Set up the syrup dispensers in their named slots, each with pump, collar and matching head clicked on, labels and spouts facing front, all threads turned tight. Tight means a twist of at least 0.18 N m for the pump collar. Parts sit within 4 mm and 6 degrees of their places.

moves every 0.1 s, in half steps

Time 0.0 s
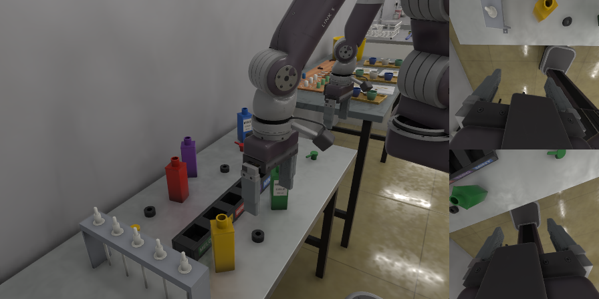C527 R588604499500600500570500572094e618485491 L516589377499600500570500571094e560479394

R503498501 L503498501
B503502501
B511506504
R500500500 B522512509
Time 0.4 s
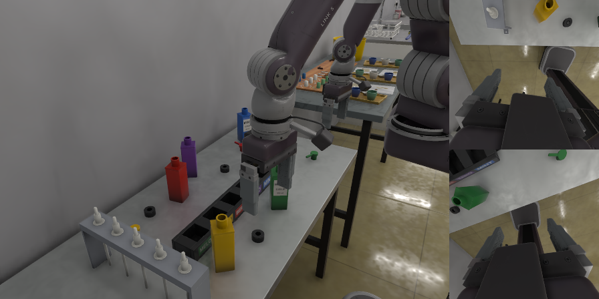C527 R585604499499600500569500572094e616485491 L514588376499600500570501572094e558479394

B532518513
B541523516
B549527519
B554530522
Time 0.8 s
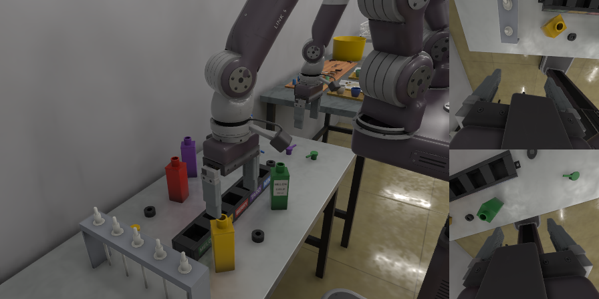C527 R561604502500600500566500576094e595485495 L496588376499600500566501575094e542479395

B556532523
B557533523
L504498499 B556532523
B553530521
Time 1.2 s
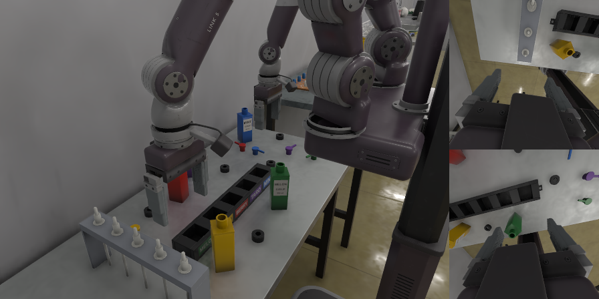C527 R529604503500600500560500580094e564485498 L473589372499600500561500580094e518479395

B547526519
B539522516
B530516512
B519510508
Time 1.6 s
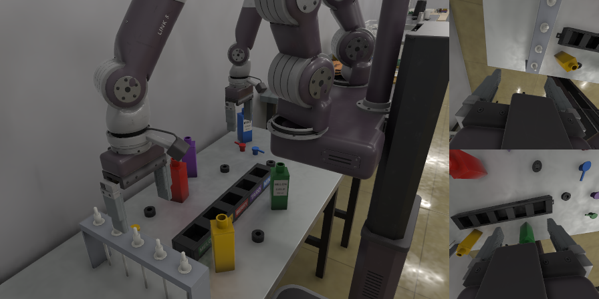C527 R509604502500600500557500582094e542485499 L458589370500600500557500582094e501479394

B509505504
hold
hold
hold
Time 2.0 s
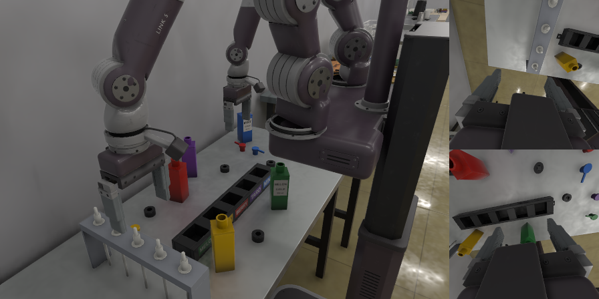C527 R508604502500600500556500583094e539485499 L458588369499600500557501582094e499479394

hold
hold
hold
hold
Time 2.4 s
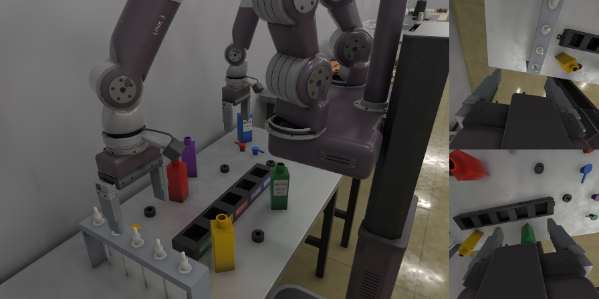C527 R508604502500600500556500583094e539485499 L458589369500600500557500582094e498479394

hold
E499500
E483500
E456500
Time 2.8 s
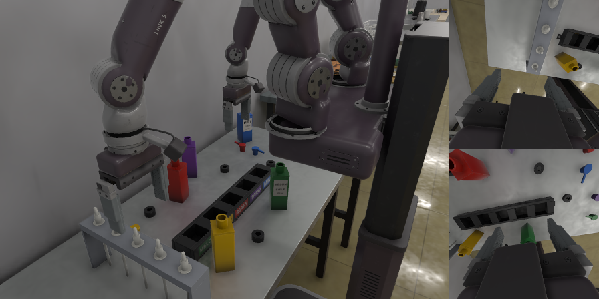C527 R508604502500600500556500583094e539485499 L458589369499600500557500582094e498479394

E428500
E416500
E428500
E455500
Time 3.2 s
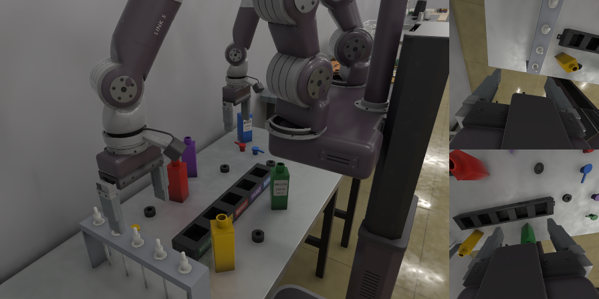C527 R508604502500600500556500583094e539485499 L458589369499600500557500582094e498479394

hold
hold
hold
hold
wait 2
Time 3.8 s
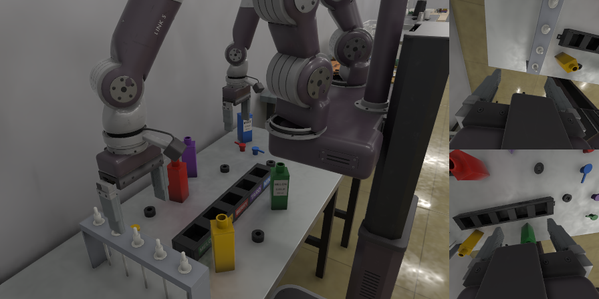C527 R508604502500600500556500583094e539485499 L458589369499600500557500582094e498479394

R486502512500488500462 L517510508500498500462
R467506523500474500500 L533524513500494500500
R449510535500456500500 L552540520500488500500
R438514545500440500500 L564554526500484500500
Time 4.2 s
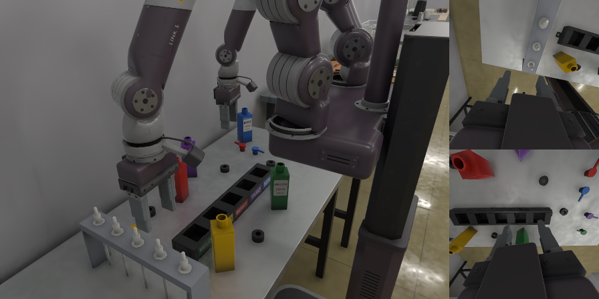C527 R499606507500600500535500594056e535488502 L466595372499600500552500586056e499479393

R437514546501432502500 L559570523500482500500
R441512541499430503500 L546578517500482500500
R443510537499428503500 L527570511500488500500
R446512537501428502500 L513556505498492501500
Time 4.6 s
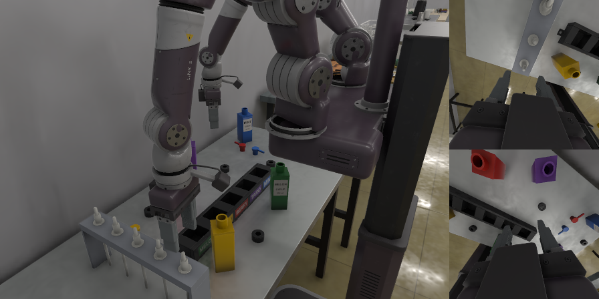C527 R486609516500600499484500599056e529496507 L473611375500600500542500591056e495487389

R447512539501428502500 L506536501
R448512538501428502500 L503520501
R447514539501430502500 L503506501
R445518540501430502500
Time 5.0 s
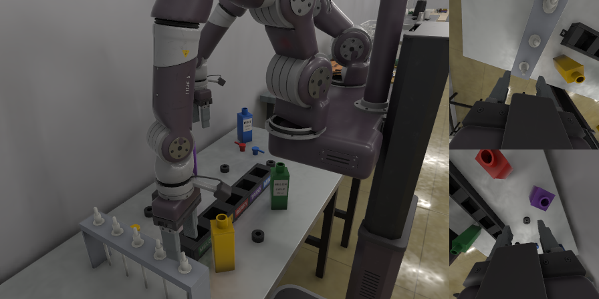C527 R474612524500600500437500577056e523505511 L473615375499600499541501591056e492491387

R441524541501430502500
R440530539502434503500
R455538531502450503500
R475540520501468502500
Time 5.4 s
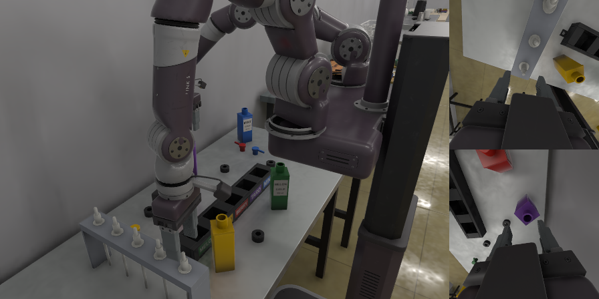C527 R464618530500600500412500547056e517519515 L473615375499600499541501591056e492491387

R491532508499484503500
R498520501
R503510501
R503502501
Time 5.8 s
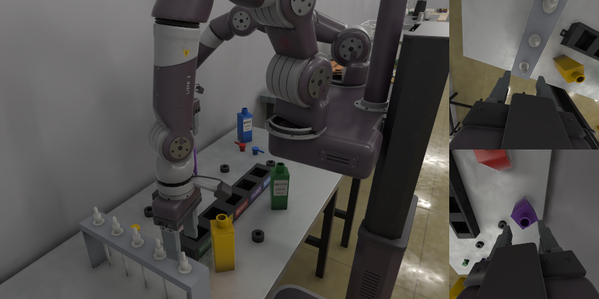C527 R462623532499600500409499541056e516524516 L474615375499600499541501591056e492491387

hold
hold
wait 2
R504496499 L506496501
hold
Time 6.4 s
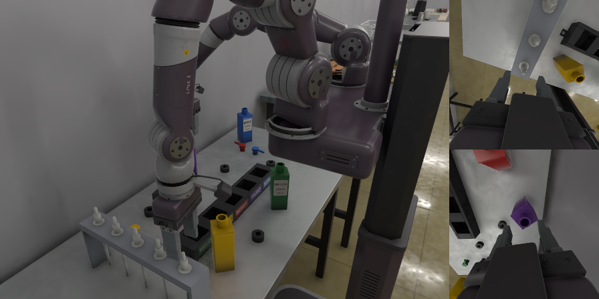C527 R462623531499600500409499541056e516524516 L474615375499600499541501591056e492491387

hold
hold
R503512501
R500526500502500499500
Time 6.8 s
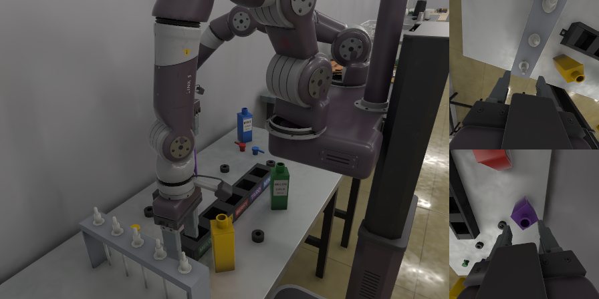C527 R462625531499600500409499541056e516524516 L474615375499600499541501591056e492490387

R500534500
R502536499
R503530501500500500500
R503520501
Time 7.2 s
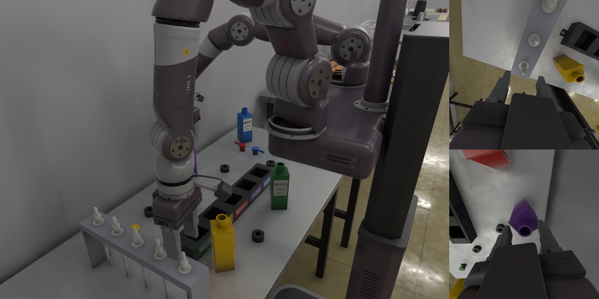C527 R462632531500600501409500541056e514531516 L474615375499600499541501591056e492490387

R503510501
hold
hold
R503500501500500500460
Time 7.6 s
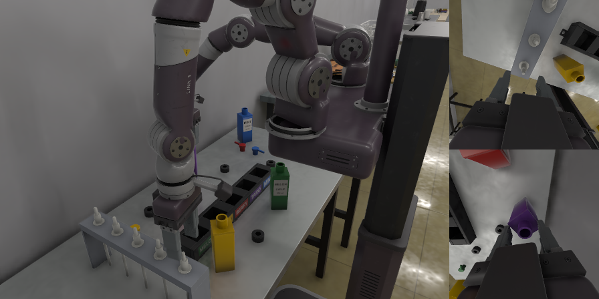C527 R462633531500600501409499541055e514532516 L474615375499600499541501591056e492490387

R503500501500500500460
R503498501500500500460
hold
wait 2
R504478499498506501500
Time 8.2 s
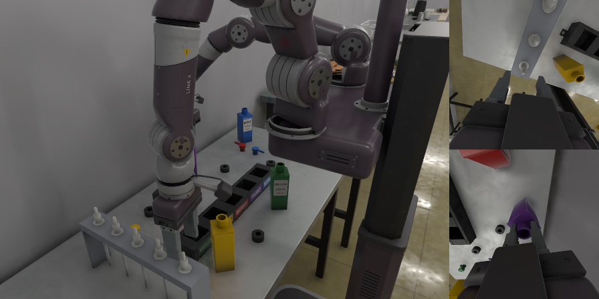C527 R462633531500600501409500541028e514533516 L474615375499600499541501591056e492490387

R508458497498512501500
R518444488500526500500
R533442477500542500500
R548446467500556500500
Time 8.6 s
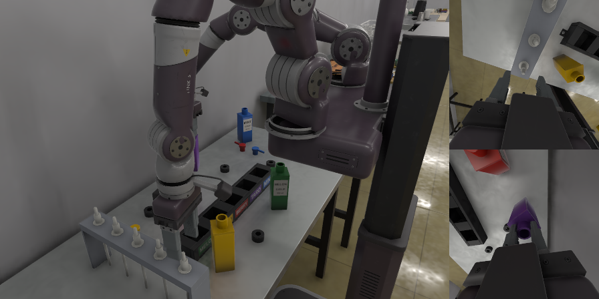C527 R465623529499600501418499557028e516521515 L474615375499600499541501591056e492490387

R557456459499566498500
R560466456499572498500
R558472458497572499500
R559478459497572499500
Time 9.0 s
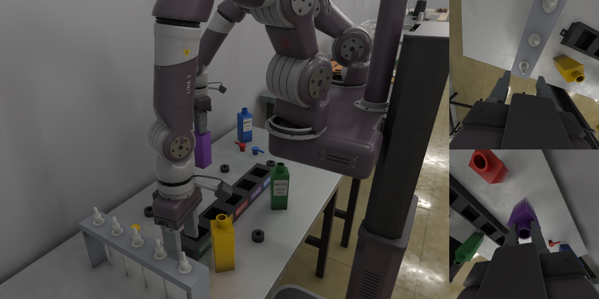C527 R477616520499600500455499590028e522507510 L474615375499600499541501591056e492490387

R559482459499572498500
R558484460499572498500
R558484460499572498500
R557484459499572498500
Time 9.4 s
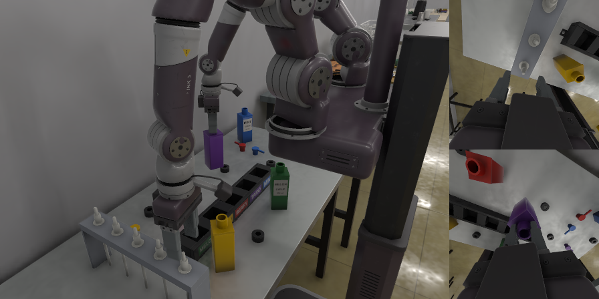C527 R488613512499600500507500600028e527498505 L474615375499600499541501591056e492490387

R558486458499572498500
R560486456497572499500
R563486457497570499500
R569490452499570498500
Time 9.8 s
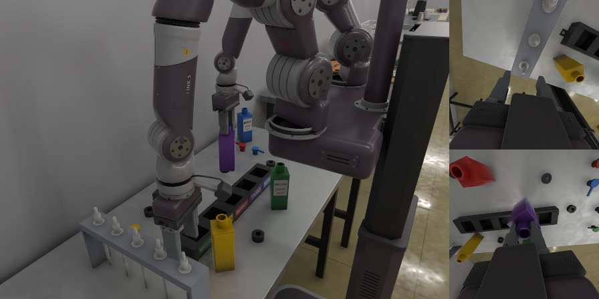C527 R499610504499600500550501586028e533491500 L474615375499600499541501591056e492490388

R570494450499568498500
R562506455499556498500
R548516467499542498500
R526520482499524498500
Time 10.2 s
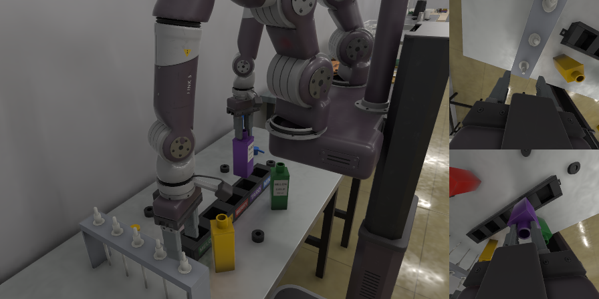C527 R512611494500600499583501556028e537489494 L474615375499600499541501591056e492490388

R511520495500510500500
R503514501
R503508501
hold
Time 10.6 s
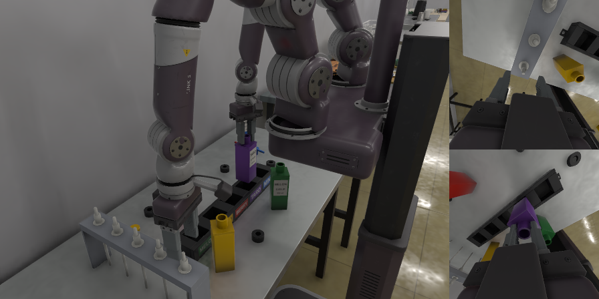C527 R514615492500600499587500550028e535491493 L474615375499600499541501591056e492490388

R503500501
hold
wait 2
R502506499
R502512496
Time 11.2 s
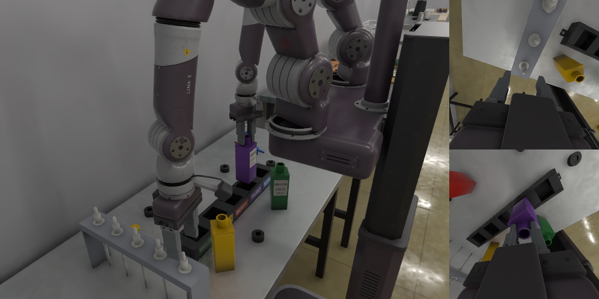C527 R514616492500600499587500550028e534492493 L474615375499600499541501591056e492490388

R502516496
R503516498
R503516501
R501514502498500501500
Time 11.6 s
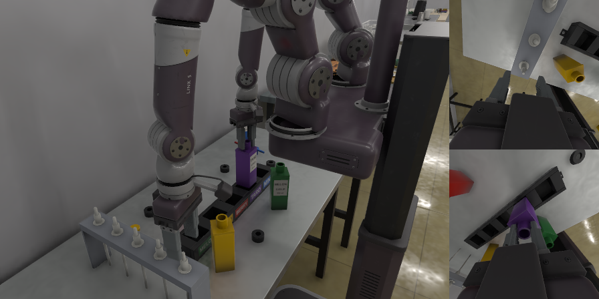C527 R514620492500600500587500550028e532495493 L474615375499600499541501591056e492490388

R501512502
R503510501
R503510501
R503508501
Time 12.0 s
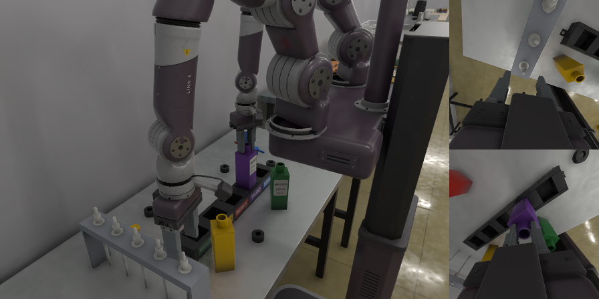C527 R514622492500600499587501550028e530498493 L474615375499600499541501591056e492490388

R503504501
hold
hold
R503510501 L501518502501500502500
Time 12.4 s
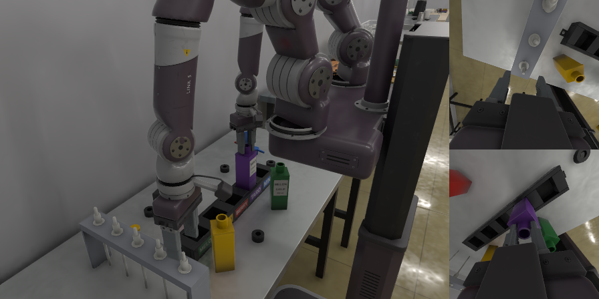C527 R514623492500600499587501550028e530498493 L474615375499600499541501591056e492490388

R503524501 L500538500
R503532501 L500550500
R501532502 L498550501500500500500
R503526501 L501540502
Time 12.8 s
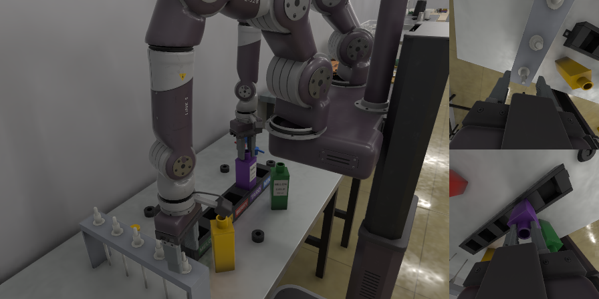C527 R514630492500600499587501550028e527504493 L473625375499600500541501591056e487499384

R503516501 L503526501
R504508502 L503514501
R504504502 L503506501
hold
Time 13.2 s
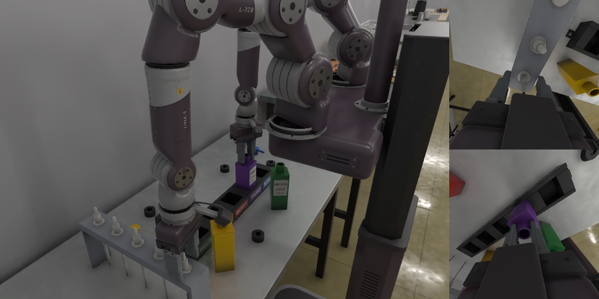C527 R514632492500600499587501550028e527507493 L473629375499600500541501591056e485503383

hold
hold
R503500501500500500528 L503498501500500500460
L503498501500500500460
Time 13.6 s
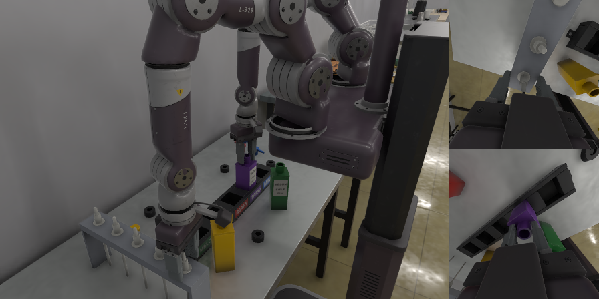C527 R514632492499600499587501550049e527507493 L473629375499600500541501591044e485503383

L503498501500500500460
L501498502500500500484
hold
hold
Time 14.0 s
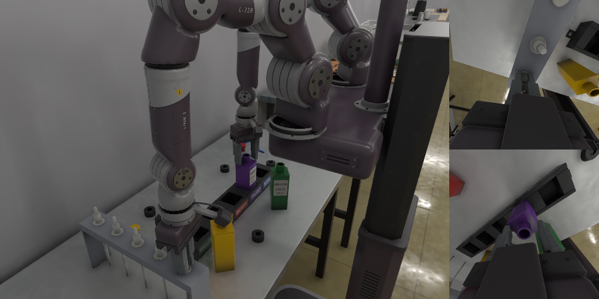C527 R514633492500600499587501550056e527507493 L473629375499600500541500591014e485503383

hold
R503476501 L504476502
R502454503 L506450501
R503448515500502500500 L506420501
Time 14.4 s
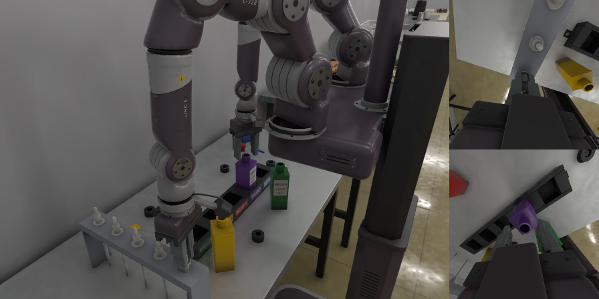C527 R514627492499600499587501550056e528503493 L473623375499600500541501591014e487498384

R505454533 L506400501
R508462565500506500500 L504390502
R507472592500508500500 L504388502
R509482608502510499500 L504386502
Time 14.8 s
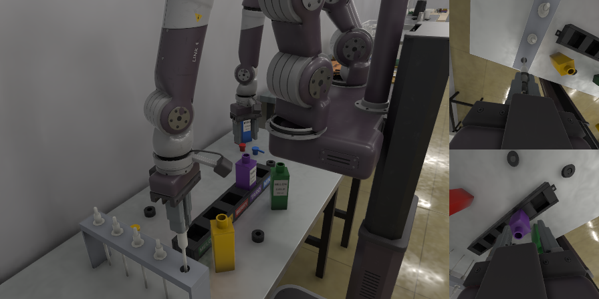C527 R515619507499600499589501545056e533496503 L474599376498600500541501591014e500481392

R509488612502510499500 L502388503502500499500
R509492615502512499500 L503396508
R509494615502512499500 L501406516
R510494614502514499500 L498426536
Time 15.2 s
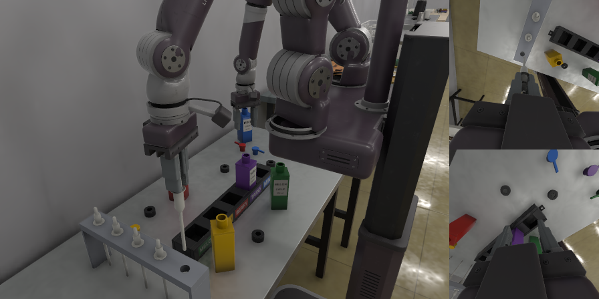C527 R516618531500600499593501538056e537495519 L473578378498600500541501591014e514470402

R509494615503514501500 L495444557
R510496617503514501500 L494466579
R510494617502514499500 L492484598502500499500
R509494615502514499500 L491496608
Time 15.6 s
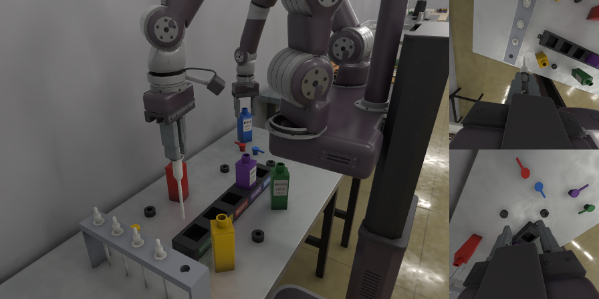C527 R518616555500600499596501528056e542498533 L472573396499600499541501591014e520467410

R508494614503514501500 L495502610
R508494614503514501500 L498504610e498492526
R509496612502512499500 L504506611
R509498612502512499500 L510506610
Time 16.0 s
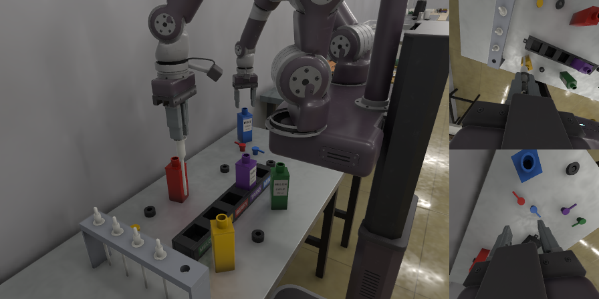C527 R519615579500600499598500518056e546503545 L471574420499600500541501591014e520466416

R509500612503512501500 L516506608
R509504612503510501500 L523504608
R510512602503508501500 L530504608
R508526575503506501500 L537506603
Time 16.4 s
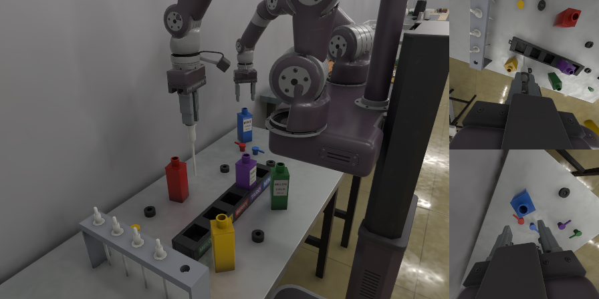C527 R521617601500600499599500511056e550514556 L476575443499600500541501591014e521466422

R504534545503504501500 L543506599
R501532519 L551504596
R501522504 L557504594
R499512498 L565506591
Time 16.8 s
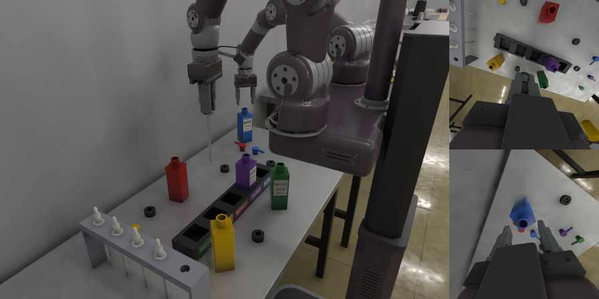C527 R521623606500600500599500510056e550523559 L486576461499600500541500591014e522467429

L570506588
L573504586
L577506583
L577510581
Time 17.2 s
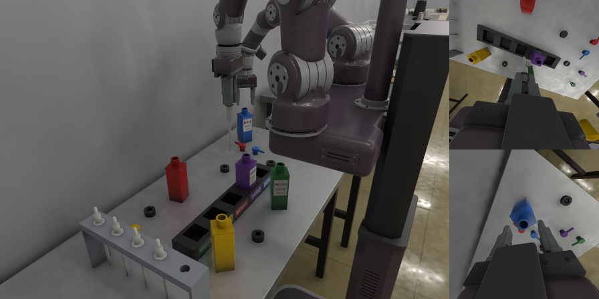C527 R521624606500600500599500510056e550523559 L503577481499600500541500591014e524468437

L576516576
L562524559
L544532540
L525530522
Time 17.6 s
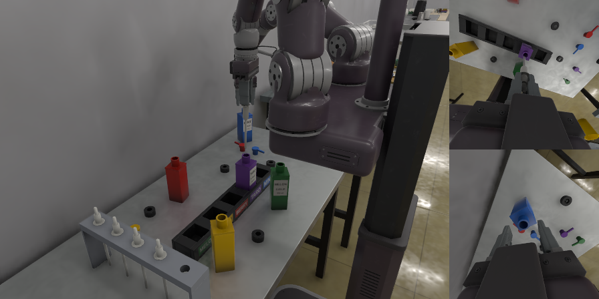C527 R521624606500600500599500510056e550523559 L514583493500600501541499591014e527472447

L510522508
hold
L502502496501500502500
L502500496
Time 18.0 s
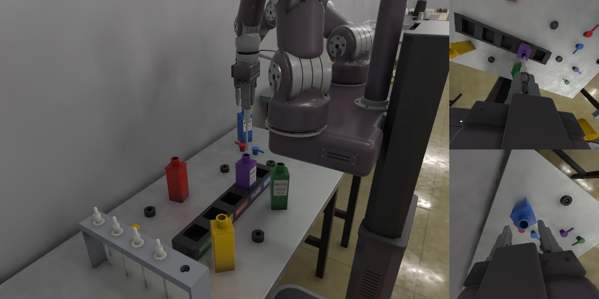C527 R521624606500600500599500510056e550523559 L515585494499600502541499591014e527473449

hold
hold
hold
R499496496 L498498497
R498496494 L497500495
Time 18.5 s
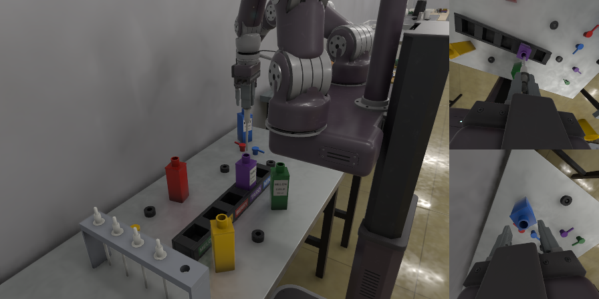C527 R521623606500600500599500510056e550523559 L515585494499600502541499591014e527473450

L498500494
hold
hold
hold
L501506497
